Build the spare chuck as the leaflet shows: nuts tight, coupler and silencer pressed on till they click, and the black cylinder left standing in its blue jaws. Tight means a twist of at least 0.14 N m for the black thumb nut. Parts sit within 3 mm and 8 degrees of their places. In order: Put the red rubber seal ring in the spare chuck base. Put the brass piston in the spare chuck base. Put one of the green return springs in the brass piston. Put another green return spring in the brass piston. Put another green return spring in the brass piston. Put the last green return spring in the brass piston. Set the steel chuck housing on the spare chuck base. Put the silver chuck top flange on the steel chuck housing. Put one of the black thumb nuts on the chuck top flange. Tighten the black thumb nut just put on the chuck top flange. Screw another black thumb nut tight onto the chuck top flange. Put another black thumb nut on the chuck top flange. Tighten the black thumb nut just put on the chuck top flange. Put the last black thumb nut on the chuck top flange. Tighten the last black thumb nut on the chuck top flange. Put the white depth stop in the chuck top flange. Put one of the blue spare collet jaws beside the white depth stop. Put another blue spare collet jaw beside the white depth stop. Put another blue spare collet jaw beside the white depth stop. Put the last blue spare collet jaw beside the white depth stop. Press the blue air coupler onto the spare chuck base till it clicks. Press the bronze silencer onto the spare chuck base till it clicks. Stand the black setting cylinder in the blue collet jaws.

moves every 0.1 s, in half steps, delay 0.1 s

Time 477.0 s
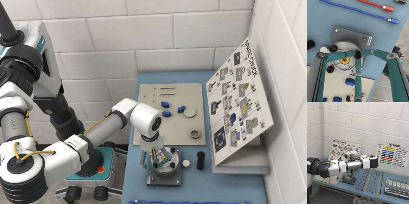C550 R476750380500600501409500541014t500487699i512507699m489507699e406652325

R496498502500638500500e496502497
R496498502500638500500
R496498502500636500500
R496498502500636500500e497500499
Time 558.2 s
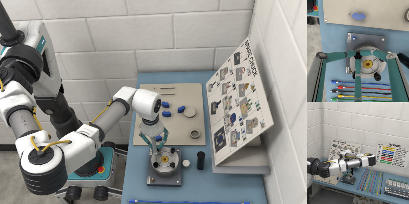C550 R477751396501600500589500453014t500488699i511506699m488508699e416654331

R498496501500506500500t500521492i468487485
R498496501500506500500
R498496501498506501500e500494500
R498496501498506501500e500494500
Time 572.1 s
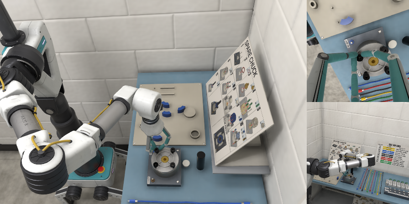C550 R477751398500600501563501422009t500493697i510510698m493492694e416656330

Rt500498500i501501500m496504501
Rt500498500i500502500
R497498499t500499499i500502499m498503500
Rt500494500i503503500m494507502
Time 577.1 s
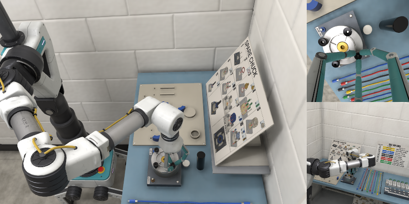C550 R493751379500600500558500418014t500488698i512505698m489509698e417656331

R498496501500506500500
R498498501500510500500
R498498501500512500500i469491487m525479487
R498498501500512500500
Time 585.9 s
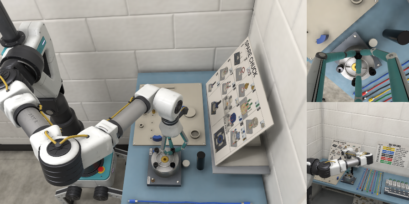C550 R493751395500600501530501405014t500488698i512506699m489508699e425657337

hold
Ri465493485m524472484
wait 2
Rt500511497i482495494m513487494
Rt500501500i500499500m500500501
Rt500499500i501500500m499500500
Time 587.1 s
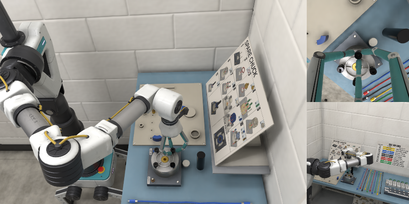C550 R493751395500600501528501404021t500484698i516508699m486511699e425657337

Ri502502500
hold
Rt500499500
hold
R499490503
R498478501
R494468497500496500500
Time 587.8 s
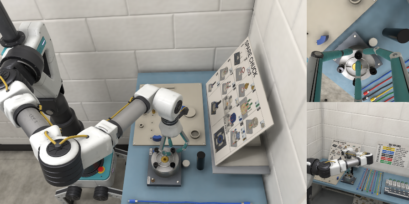C550 R493751395500600501528501404030t500478699i518511699m482511699e425657337

R482468487500488500500
R465476473500476500500
R448486460498460501500
R435492447498448501500
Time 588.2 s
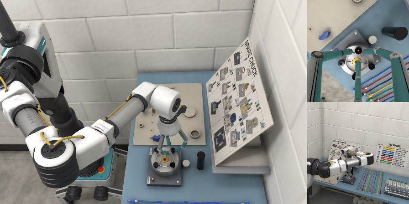C550 R491746393500600501534501406030t500478699i518511699m482511699e422655334

R429496441498442501500
R435502447500448500500e425510454
R448510458500460500500e442506468
R466518475498474501500e464506481
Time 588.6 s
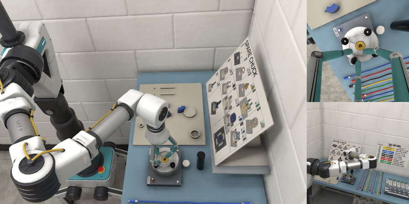C550 R482746385500600500558500418030t500478699i518511699m482511699e410657326

R482526487
R494524497
hold
R497504504500500500500
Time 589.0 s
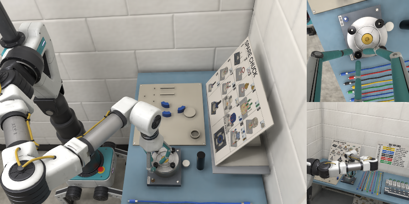C550 R476750380500600500569500428030t500478699i518511699m482511699e406658324

R497498504
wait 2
R500498500t500502500i498499500m502498500
Rt500504500i496498500m504497500
Ri496498500
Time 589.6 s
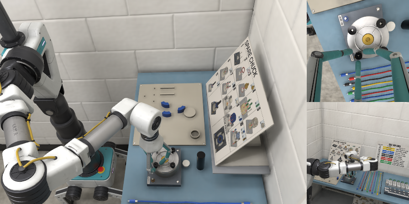C550 R476751380500600500569500428029t500479699i518511699m482511699e406658324

Rt500504500i496498500m504497500
Rt500504500i496497500m504497500
Rt500504500i496497500m504498500
R499496503500502500500t500504500i501500500m499500500
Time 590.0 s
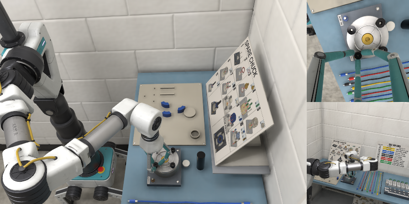C550 R476751380500600500569500428018t500485699i513508700m487507700e406658324

Rt500504498i493496497m507496497
R499498503500506500500t500512495i482490492m519489492
R499498503500512500500t500520492i472484487m529484487
R497496504500516500500t500522491i471484486m530483485
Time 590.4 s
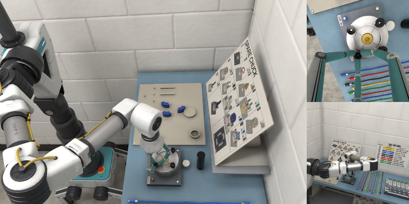C550 R476751380500600500568500427015t500487698i512506699m488507699e406658324

R497496504499516498500t500521492m529484486
R499496503499516498500i471486487m528483486
R499496503500518500500
R499496503500518500500i470487486m528482486
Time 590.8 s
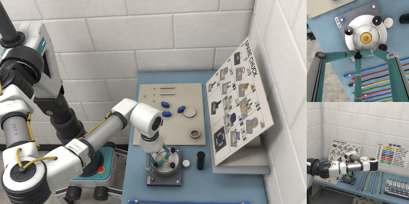C550 R476751380500600500561500421014t500487698i513505699m489508699e406659324

R499496503500516500500
R499496503500514500500
R499496503500510500500i469489486m527480486
R499496503500508500500
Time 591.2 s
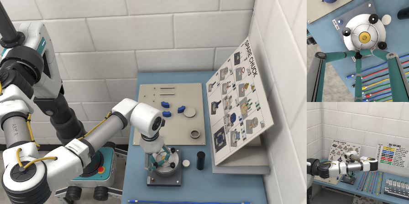C550 R476751380500600500553500415014t500487698i513505699m490508699e406659324

R499496503500506500500
R498496501500506500500i468490487m526479486
R498498501500506500500
R498498501499510498500
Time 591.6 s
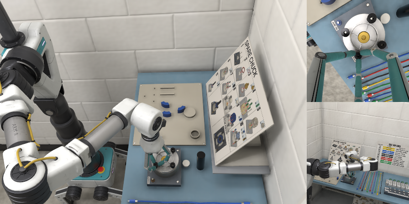C550 R476751380500600500550500413014t500487698i512506699m489508699e406659324

R496498502499512498500
R496496502500512500500i469490486m526478485
R499498503500510500500
R499498503500508500500i468491486m525476485
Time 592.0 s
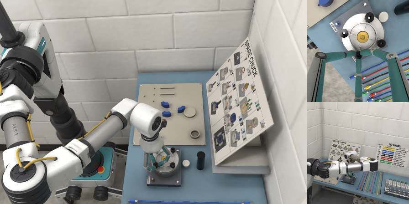C550 R476751380500600500545500411014t500487698i512506699m490509699e406659324

R499496503500508500500
hold
R498498501500498500500
Ri468493487m524475486
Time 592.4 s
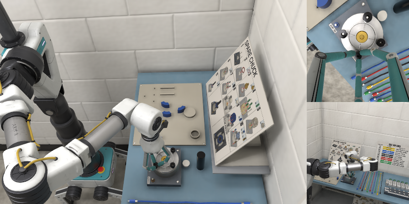C550 R476751380500600500542500409014t500487698i512505699m490509699e406659324

hold
hold
hold
R496498502500506500500
R496498502500510500500i467494486m524474485
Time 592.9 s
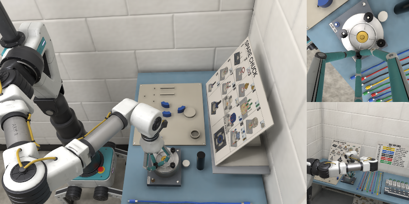C550 R476751380500600500544500410014t500487698i512506699m489508699e406659324

hold
hold
Rm523473485
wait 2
Rt500510496i483496494m513487494
R497496504t500501500i500500501m500500501
Rt500499500i501501500m499500500
Rt500499500m498500500
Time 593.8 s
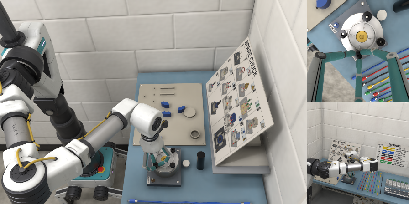C550 R476751380500600500540500408017t500486698i514506700m489510700e406659324

Rt500498500i500501499m498500499
Rt500497500i501502500m498500500
Rt500491501i508506500m491503500
Rt500486501i512508500m487505500
hold
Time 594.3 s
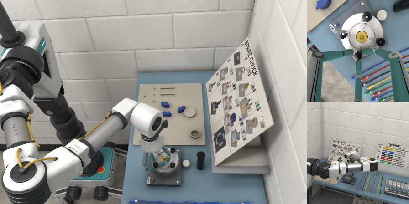C550 R476751380500600500540500408031t500478699i519510699m482512699e406659324

hold
hold
Rt500499500m499500500
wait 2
R499488503
R501474502
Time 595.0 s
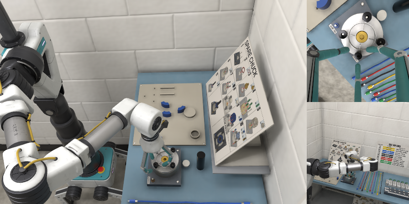C550 R476751380500600500540500408049t500469699i527515699m473515699e406659324

R516458505500494500500
R539448508500482500500
R561448512500466500500
R579458516500448500500
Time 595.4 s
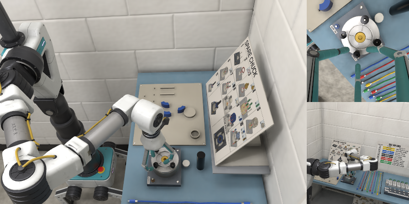C550 R479745380500600500543500410049t500469699i527515699m473515699e407657325

R587468517500436500500e563482541
R587476517499430498500e562482543
R584478516499428498500
R579480516499428498500
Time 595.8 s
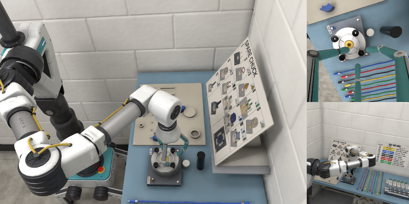C550 R493740382500600500570500429049t500469699i527515699m473515699e417654331

R581480515499428498500
R584480516499430498500
R584486516499436498500
R579496516499446498500
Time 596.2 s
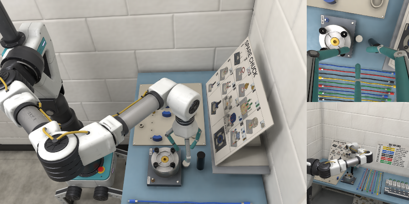C550 R507737384500600500593500463049t500469699i527515699m473515699e427653339

R562512514500462500500
R541524509500478500500e532514533
R521524505e517508518
R506516503e509506509
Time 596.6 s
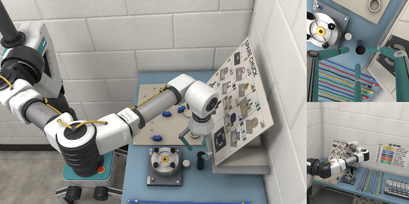C550 R519738386499600500599501488049t500469699i527515699m473515699e436655348

hold
R496498502499500498500
hold
hold
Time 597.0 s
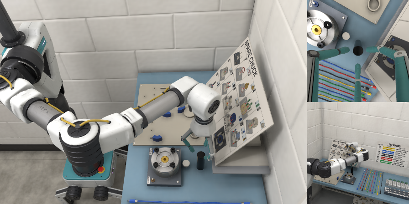C550 R520740387500600500599500489049t500469699i527515699m473515699e437655349

R499510503
R500526504
R500546504
R500558504
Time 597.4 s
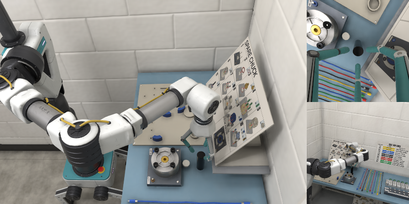C550 R520742387500600500599500489049t500469699i527515699m473515699e437656349

R497556504
R497544504
R497524504
R496510502
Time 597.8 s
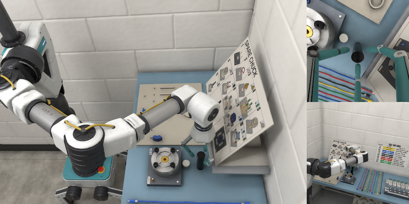C550 R520752387500600500599500489049t500469699i527515699m473515699e438661349

hold
hold
hold
Rt500502500i498499500m502499500
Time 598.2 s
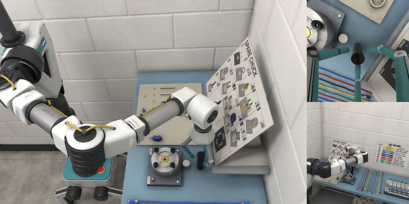C550 R520753387500600500599500489049t500469699i527515699m473515699e438661349

Rt500505500i496498500m504498500
Rm504498500
Rt500505500i496498500m504498500
Rt500505500i496498500m504498500
Rt500505500m504498500
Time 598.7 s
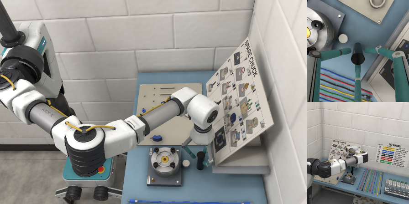C550 R520753387500600500599500489039t500475699i523513699m478513699e438661349

Rt500505500i497498500m504498500
Rt500505500i497498500m504498500
Rt500499500i497498500m499500500
Rt500502500i499500500m501498500
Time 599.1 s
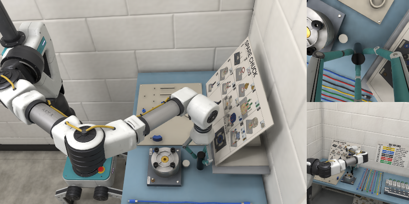C550 R520753387500600500599500489029t500480700i519511699m482511700e438661349

Rt500508498i492496498m509494497
Rt500514495i486492495m516491494
R499494503m515491495
R499482503t500511496
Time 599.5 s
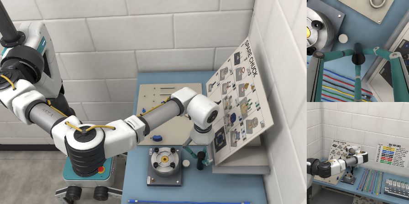C550 R520753387500600500599500489027t500482699i518510699m483511699e438661349

R496468502t500510497
R496456500t500511497i485491494m515490494e495480496
R492452493t500513496i483490493m517489493e493474495
R489460481t500514496i482489493m518488493e489482488
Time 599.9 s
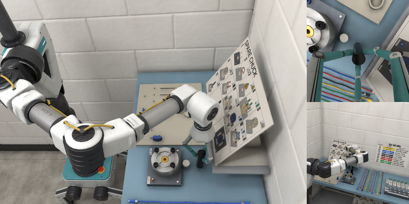C550 R520749387500600500599500489026t500482699i517510699m482511699e437660349

R485472467t500515495i480488492m521488492e482492480
R477484449e471500468
R469492435e462504459
R466494430e459502458
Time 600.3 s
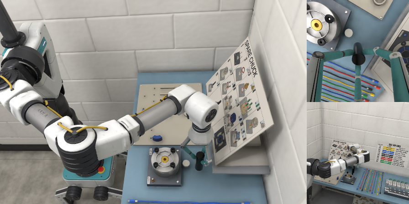C550 R518745381500600500599500489026t500482698i517510699m483511699e434657345

R467496436
R475504454
R484512470
R491520484
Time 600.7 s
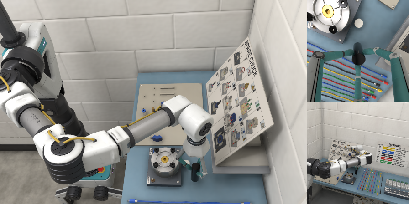C550 R513745370501600500599500489026t500482698i517510699m483511699e427657339

R494524494
R497518499
hold
hold
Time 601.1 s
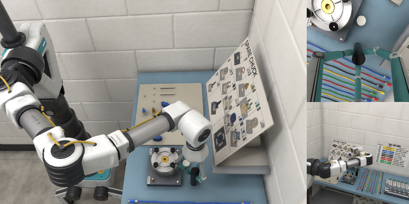C550 R512750368500600500599500489026t500482698i517510699m483511699e426659338

R497496504
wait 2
R497498504
R497502504
R496508502
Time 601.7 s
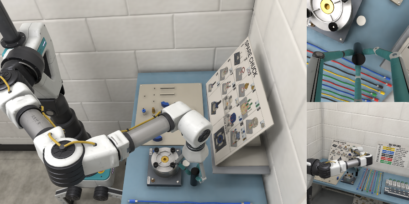C550 R512750369500600500599500489026t500482698i517510699m483511699e426660338

R498510501
R498510501
R499510503
R497508504t500514496m520487492
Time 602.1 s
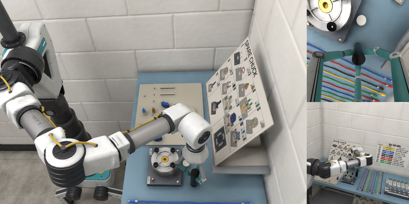C550 R512752368500600500599500489026t500482698i517510699m483511699e427660338

hold
hold
Rt500511497i485491495m515490495
Rt500504499i495497499m505497499
Rt500499500i501500500m500501500
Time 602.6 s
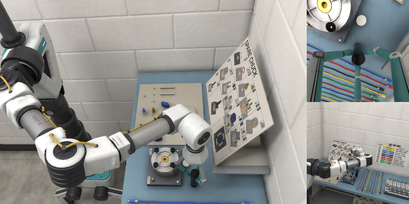C550 R512753369500600500599500489028t500481699i518510699m482510699e427661338

Ri501501500m499501500
Rt500499500i501501500m499501500
Rt500498500i502501500m498501500
Rt500495500i503502500m497502500
Rt500494500i503502500m497502500
Rt500496500
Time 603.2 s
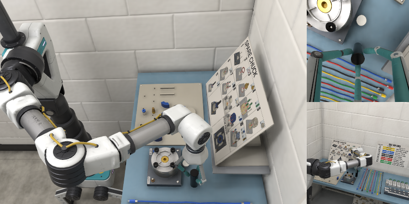C550 R512753368500600500599500489035t500477699i521512699m479512699e427661338

Ri501501500
Rm499500500
hold
R498494501
R498482501
R496466502
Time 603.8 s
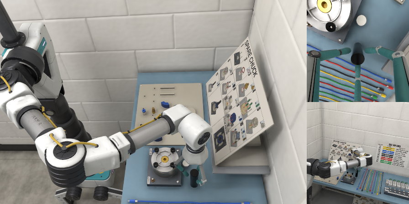C550 R512753368500600500599500489041t500473699i523513699m477513700e427661338

R497458504
R496458502
R496470502
hold
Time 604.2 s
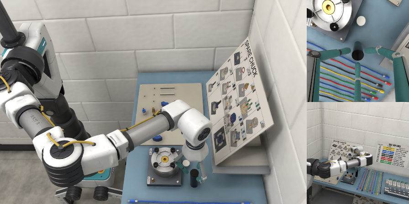C550 R512747368500600500599500489041t500473699i523513699m477513700e426659338

hold
R499496503
R499496503
hold
R496490502i499499500m502499500
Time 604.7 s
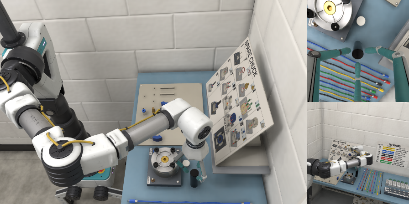C550 R512746369500600500599500489041t500473699i523513699m477513700e426659338

R496476502t500505499i493496498m508496498e501486502
R496462505t500501500i499499500m501499500
R496454509500504500500t500503500i496498499m504498499
R494460519500510500500t500499501i503502501m497502501
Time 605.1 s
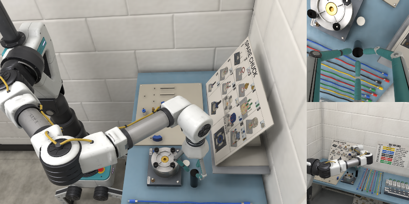C550 R512742369500600500599500489034t500475699i520511699m481511699e426657337

R490474528498518501500i502501501
R486488542498528501500
R483494553499540503500
R482498562499552503500
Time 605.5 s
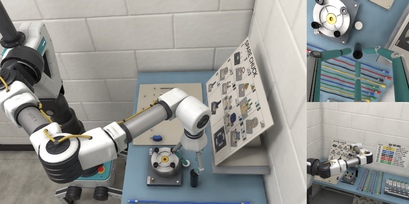C550 R511739373500600499598500478037t500475700i521512699m479512699e426655338

R481502565499560503500
R482512562499564503500e519496517
R484524554499564503500
R487538543499564503500
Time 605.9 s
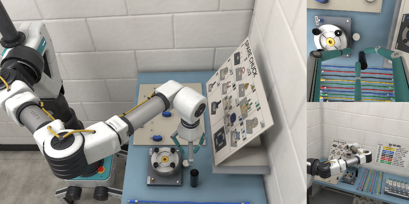C550 R508740383498600499584501446037t500475700i521512699m479513699e429654340

R489554534499566503500
R492564523499564503500
R494568515499556503500
R496564509499542503500
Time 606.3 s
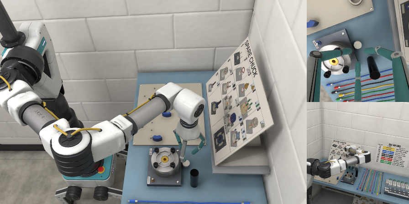C550 R506749389496600500559502419037t500475700i521512699m479513699e431656343

R497554506498526501500
R496536505e505512504
hold
R499504503
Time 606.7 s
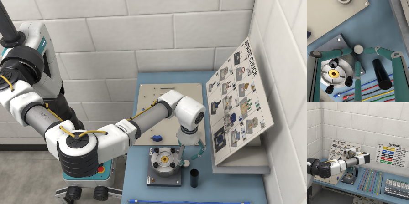C550 R506758389494600500545502411037t500475700i521512699m479513699e433661344

hold
hold
hold
R496506502
R496518502
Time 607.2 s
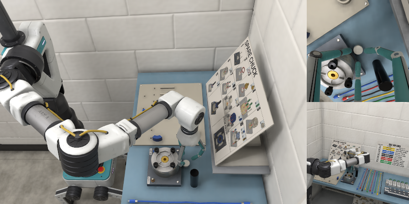C550 R506759389495600500545502411037t500475700i521512699m479513699e434660345

R496536502502500499500
R499546503
R498544501
R499534503
